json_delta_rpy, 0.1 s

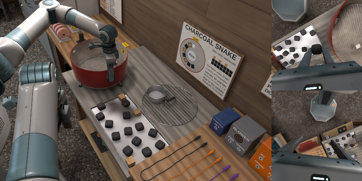R 380 -81 442, 0 0 -100, 0 100 0, 128. L 474 487 224, 1 0 -100, -24 97 0, 43. Base. Camera 578 -454 1034, 3 72 -70, 100 -1 3

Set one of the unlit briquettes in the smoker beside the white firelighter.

{"left": {"position": {"x": -3.5, "y": 21.9, "z": 5.0}, "rotation": {"roll": -0.4, "pitch": -0.1, "yaw": -3.1}, "grip": 0.27}}
